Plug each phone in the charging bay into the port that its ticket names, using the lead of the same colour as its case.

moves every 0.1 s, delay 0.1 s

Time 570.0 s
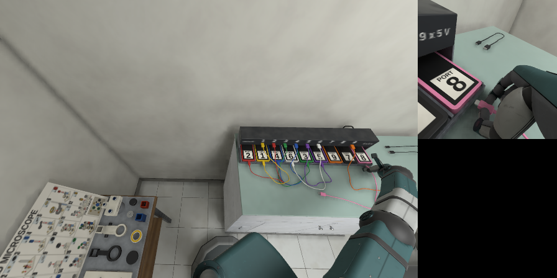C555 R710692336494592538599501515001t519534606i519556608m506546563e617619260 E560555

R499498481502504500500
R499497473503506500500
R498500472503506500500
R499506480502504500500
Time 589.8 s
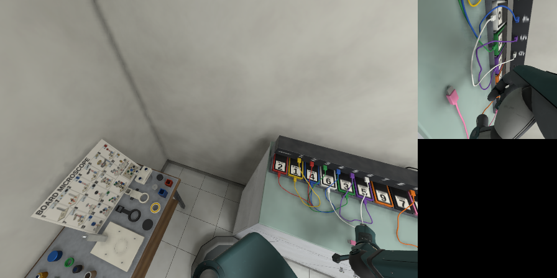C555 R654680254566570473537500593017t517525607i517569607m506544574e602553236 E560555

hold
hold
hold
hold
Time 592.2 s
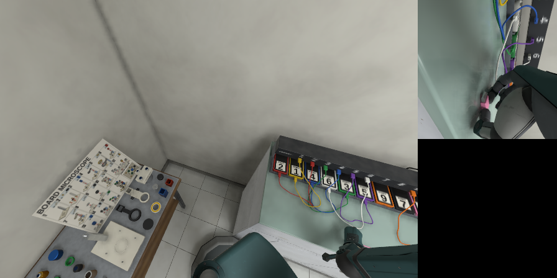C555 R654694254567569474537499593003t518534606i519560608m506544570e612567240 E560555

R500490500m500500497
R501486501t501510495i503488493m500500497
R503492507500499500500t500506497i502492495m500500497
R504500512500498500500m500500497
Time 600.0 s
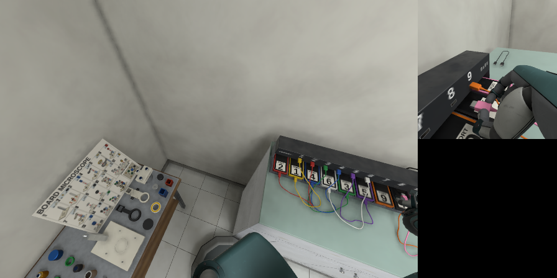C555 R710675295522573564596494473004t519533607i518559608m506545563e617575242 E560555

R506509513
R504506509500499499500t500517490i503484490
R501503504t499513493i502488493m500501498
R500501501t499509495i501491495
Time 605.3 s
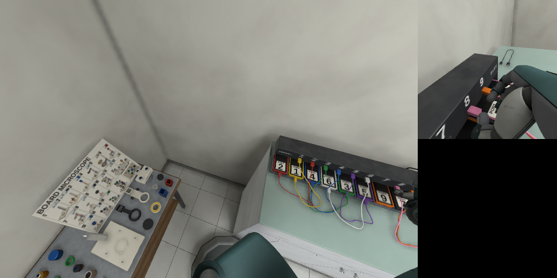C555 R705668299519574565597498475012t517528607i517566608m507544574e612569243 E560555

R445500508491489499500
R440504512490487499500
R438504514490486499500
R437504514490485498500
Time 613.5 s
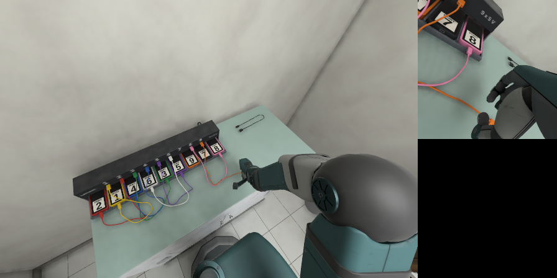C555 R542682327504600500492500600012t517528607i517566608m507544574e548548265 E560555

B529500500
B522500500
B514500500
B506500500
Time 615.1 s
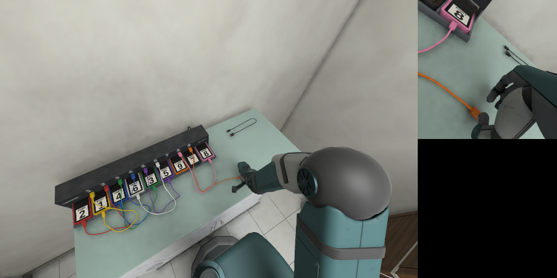C555 R542692326506600500489500599012t517528607i517566608m507544574e546555272 E560555

R500512500
R500509500t501505500i501495500
hold
Rt500504500
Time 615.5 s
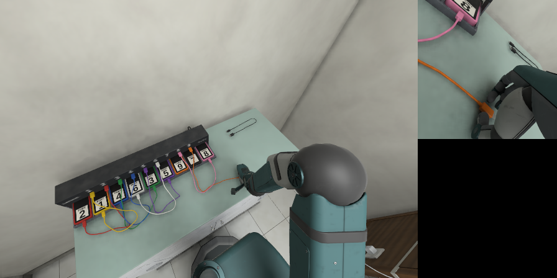C555 R542696327506600501489500599008t518530606i518563607m507544574e546558275 E560555

Rt500500499i500499500
Rt500503498i500496498m500500498
Rt501507497i501493497m500500497
Rm500500497
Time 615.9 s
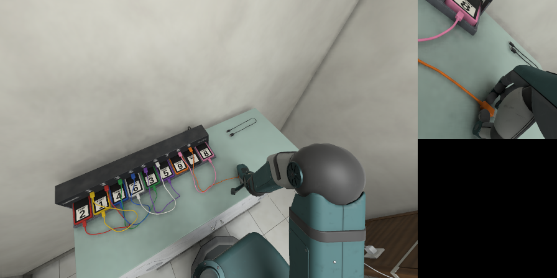C555 R542696327506600501489500599003t518534605i518559606m507544573e546559275 E560555

Rt500506498i501494498m500500497
R501501499500498499500m500500497
R500501499501490493500t500504498i501495499m500500497
R499501499503481486500t500503498i501496499m500500497
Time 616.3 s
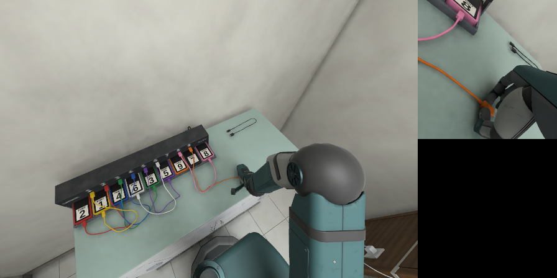C555 R542696327508600501486500599001t518535605i518559606m507544569e546558275 E560555

R499501499505477483500t500501500i500498500m500500497
R499501499506477483500i500499500m500500497
R499501499507478483500t499500500m500500499
R499502499508480484500t500499500i500500501m500500501
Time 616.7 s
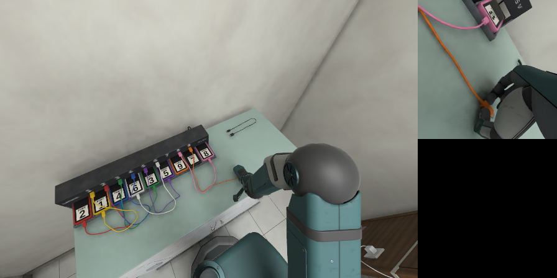C555 R542696327529595515456499590002t518535606i518559607m507544565e544559276 E560555

R499502499509482485500m500500503
R500502499510484485500m500500504
R500502499511485485500t500499501i500501501m500500504
R500502499512486486500
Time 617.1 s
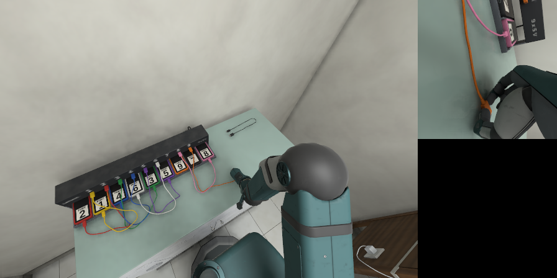C555 R542695328542583537435499576003t518534605i518559607m507544568e542563279 E560555

R500502499513488487500m500500502
R500502499512490488500m500500502
R500502499508494493500i500499500
R501502500503498497500
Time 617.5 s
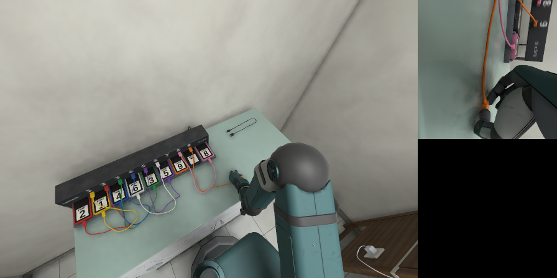C555 R542695328548567557423500564003t517533606i518559607m507544571e541568282 E560555

R501502500
hold
hold
hold
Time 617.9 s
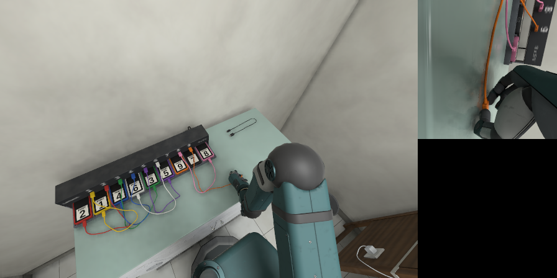C555 R542695328548566558423500564003t517533606i518559607m507544572e541569283 E560555

R501502500502501501500
R501503500504501502500t501502500i500498499
Rt501508497i501492496m500500499
R501502500t503515493i503486492m500500497
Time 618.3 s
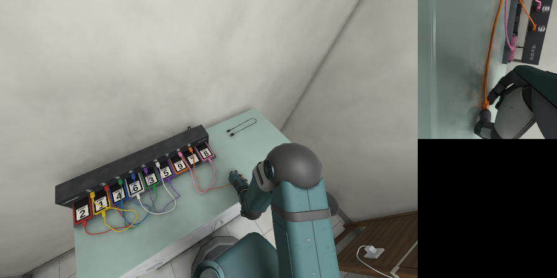C555 R542695328547565560424496564002t517534605i518559606m507544571e541570284 E560555

R501502500t504519489i504483489
R501501500m500500497
R501497501498499499500t504520489i504482489m500500497
R500491501497499498500m500500497
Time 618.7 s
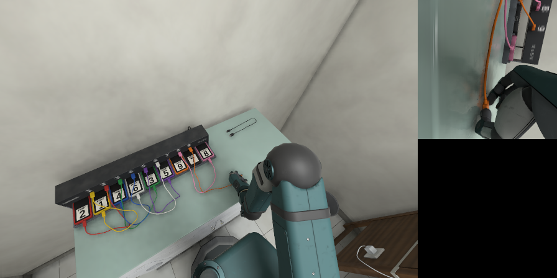C555 R542694328548565559423498564001t517535606i518558607m507544567e541569283 E560555

R500484500m500500497
R500480499499500499500
R500479500t503520487m500501498
R500481500
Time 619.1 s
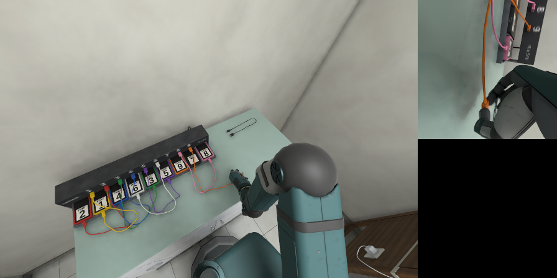C555 R542687329548565558423500564001t518535606i518558607m507544564e541561277 E560555

R500489500
R500496500500500500500
hold
hold
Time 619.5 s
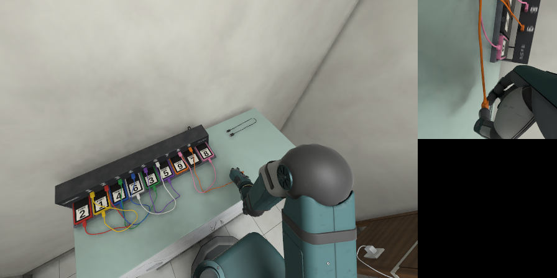C555 R542684328548565558423500564002t518535606i518558607m507545564e541558275 E560555

R488495498500497500500
R475489497500494500500
R462483495500491500500
R454480494500489500500
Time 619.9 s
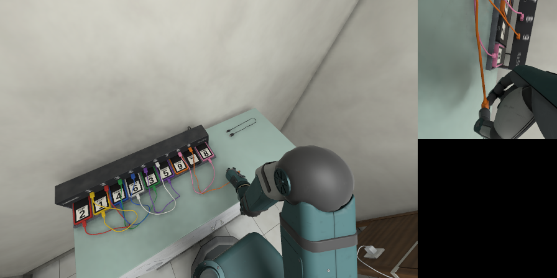C555 R533680328543565562418500557002t518535606i518558607m507545564e537555271 E560555

R450480493500488500500
R449479493500488500500
R449479494500488500500
R448479494500488500500
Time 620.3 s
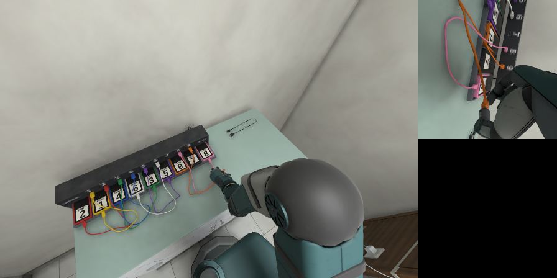C555 R512671325532565569409500542002t518535606i518558607m507545564e529547261 E560555

R448479493500488500500
R448479492500489501500
R448479492500489501500
R450480493500490500500
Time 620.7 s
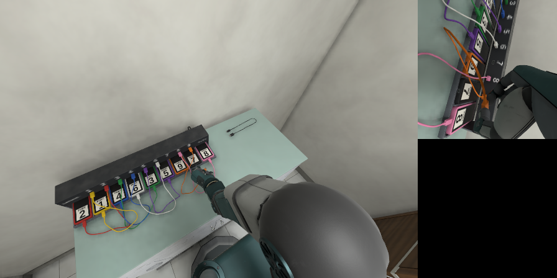C555 R490662323520565573404500526002t518535607i518558607m507545564e524543251 E560555

R459483494499492500500
R469487495500494500500
R483493496
R493498498500499501500
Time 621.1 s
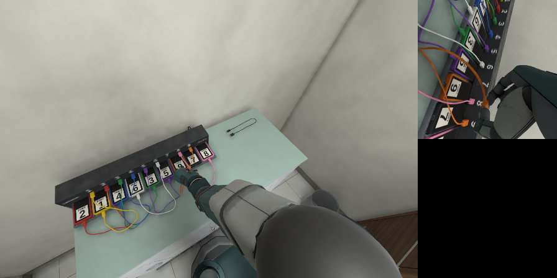C555 R477657322514565574402501517002t518535607i518558607m507545564e522541247 E560555

hold
hold
hold
B506500499
B516500499
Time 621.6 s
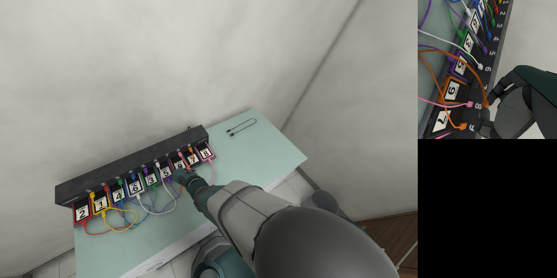C555 R477657321513566574402500517002t518535607i518558607m507545564e523541247 E560555

B528500498
B538500497
B547500497
B555500497
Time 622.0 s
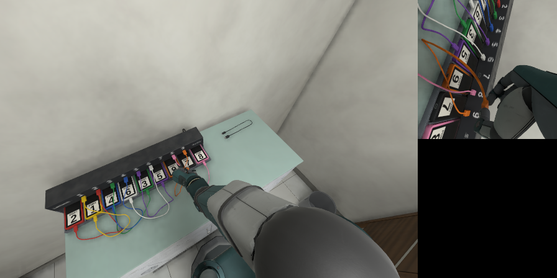C555 R477657321513566574402500517002t518535607i518558607m507545564e525541248 E560555

B562500496
B566500495
B568500495
B568500495
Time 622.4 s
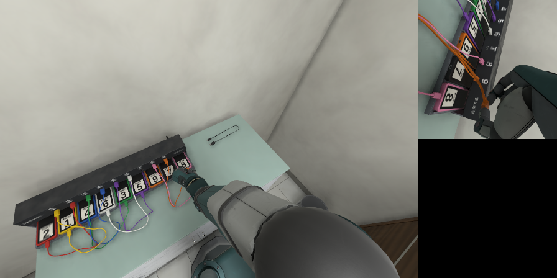C555 R477657321513566574402500517002t518535607i518558607m507545564e525541248 E560555

B566500495
B562500496
B556500496
B548500497
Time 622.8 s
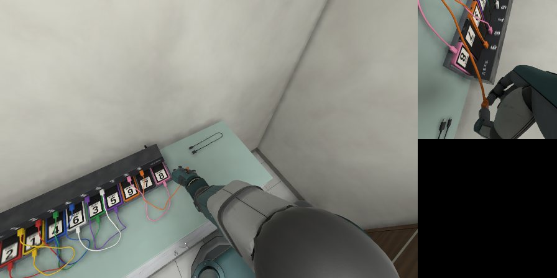C555 R477657321513566574402500517002t518535607i518558607m507545564e524541248 E560555

B538500497
B528500498
B517500499
B507500501
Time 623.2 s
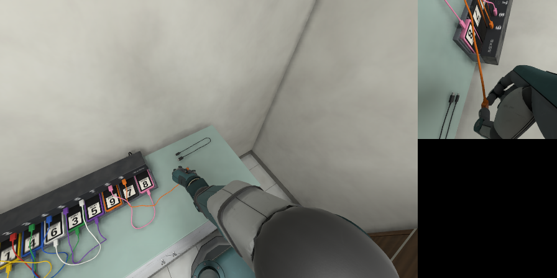C555 R477657321513566574402500517002t518535606i518558607m507545564e522541247 E560555

B502500507
B502500518
B504500529
R501500500 B506500539
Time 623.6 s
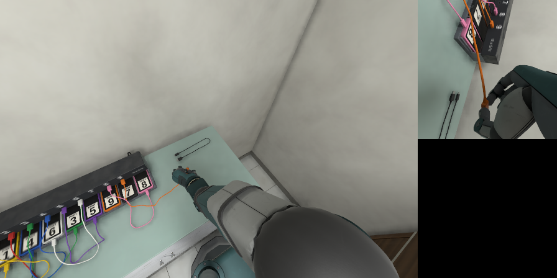C555 R477657321513566574402500517002t519535606i518558607m507545564e522541247 E560555

B508500548
R499500499 B510500557
B511500564
R500499500 B512501570
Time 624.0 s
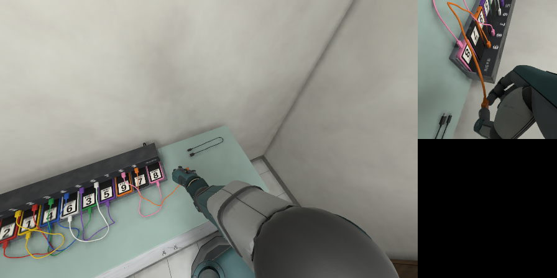C555 R477657321513566574402500517002t519535607i518558607m507545564e522541247 E560555

B513501575
R499500499 B514501578
B514501580
B514501581
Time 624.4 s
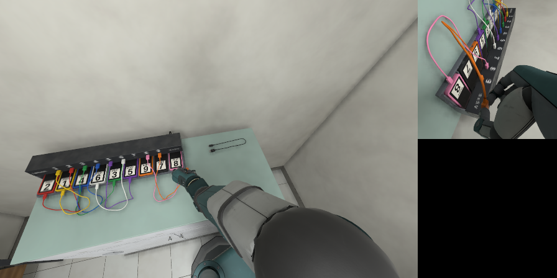C555 R476657321513566574401500517002t519535607i518558607m507545564e521541247 E560555

B514501580
B514501579
B513501575
B512501570
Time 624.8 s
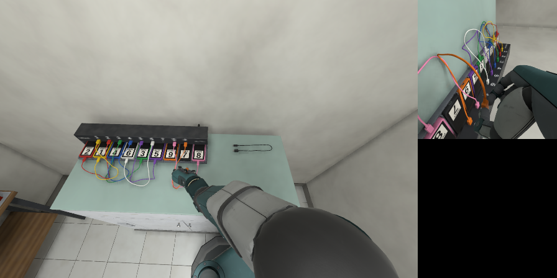C555 R476657321513566574401500517002t519535607i518558607m507545564e521541247 E560555

B511501564
B510500556
Rt501520487m500500499 B508500548
B507500539
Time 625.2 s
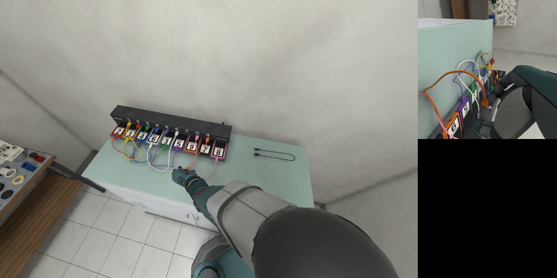C555 R477657321513566574401500517002t519535607i518558607m507545564e522541247 E560555

R500499500 B505500529
B503500518
R501500500
R501500500
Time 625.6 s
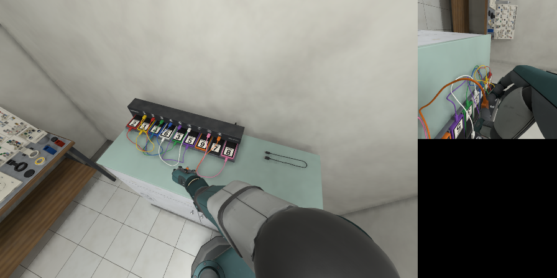C555 R477657321513566574402500517002t518535607i518558607m507545563e522541247 E560555

hold
hold
hold
R502508509500501500500
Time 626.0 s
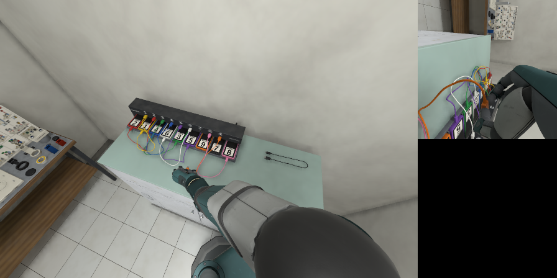C555 R477657321513566574402500517002t518535607i518558607m507545563e522541247 E560555

R504518520500503499500
R506527531499504499500
R507532536499505499500
R508533538500505499500
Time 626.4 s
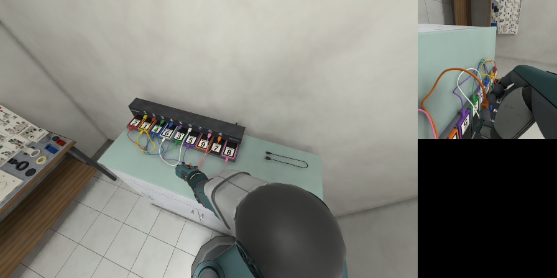C555 R479667333518566573403501523002t518535606i518558607m507545563e518549258 E560555

R508533538500505499500
R509533538500505499500
R508532536500504500500
R508527531500504500500
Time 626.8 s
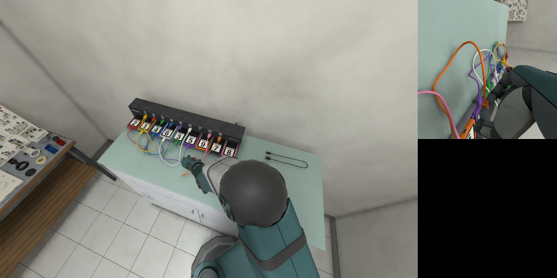C555 R483681349524566571405503530002t518535606i518558607m507545563e516563271 E560555

R507520525500503500500
R507514520500503500500
R506512517500502500500
R505509513500502500500t502521487i504481488
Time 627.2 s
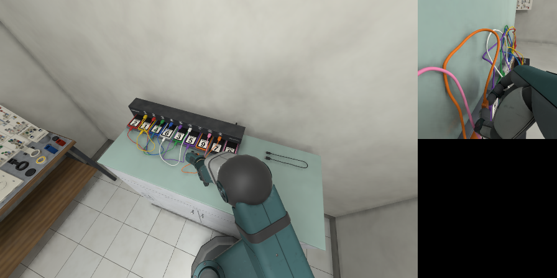C555 R486688358527566570406503534002t518535606i518558607m507545563e517571277 E560555

R504506509
R502502505
hold
R500500500
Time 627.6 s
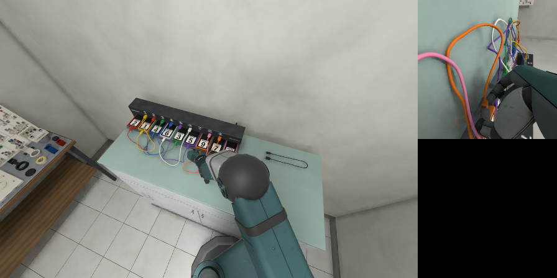C555 R487690361528566569406503535001t518535607i519558608m507545563e517573279 E560555

hold
R500500500500500501500
R500499502501502504500
R501499504502504506500
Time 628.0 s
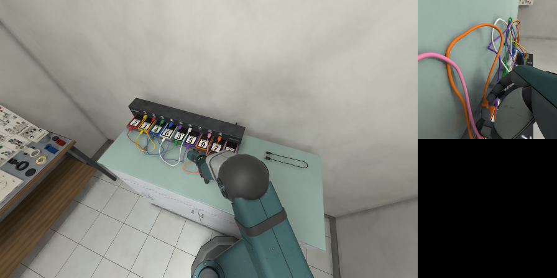C555 R487690361527567569407501536001t517535607i519558608m507545563e517574279 E560555

R502500505501503505500
R502500504
R502500504500501500500
R502500504
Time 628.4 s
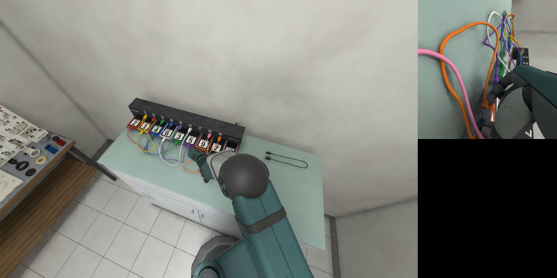C555 R487690363527567569408497539001t517535607i519558608m507545563e518575280 E560555

R502500504
R502500503
hold
R501501504
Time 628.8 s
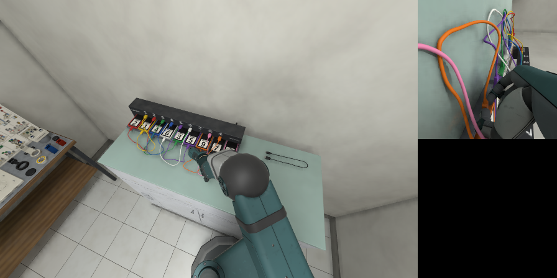C555 R488690364527567569408497539001t517535607i519558608m507545563e518575281 E560555

hold
R501500503
hold
hold
R502500503500501501500
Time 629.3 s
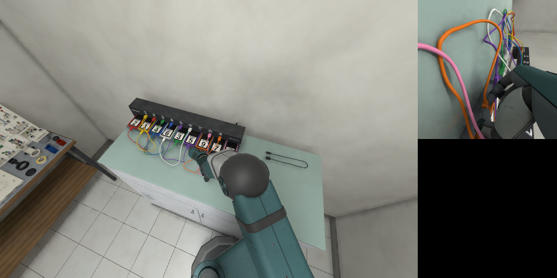C555 R488690364527567569408497539001t517535607i519558608m507545563e518575281 E560555

R504501503
R505501503
hold
R503501502
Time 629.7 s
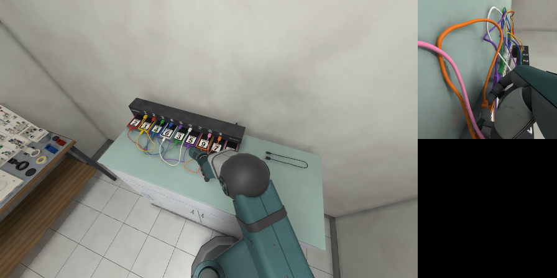C555 R489690364527567569409496540001t517535606i519558608m507545563e518575281 E560555

R503501503
R503501504500501500500
R504502506
R504502507
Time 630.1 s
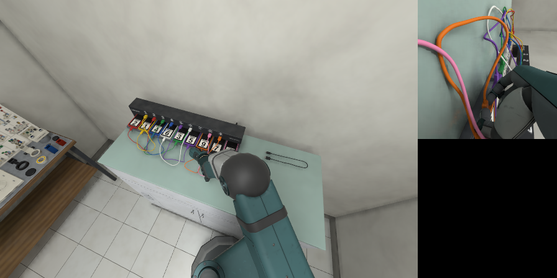C555 R489690365528567569409496540001t517535606i519558608m507545563e519575281 E560555

R504502507
R504502506
R503501506
R503501506
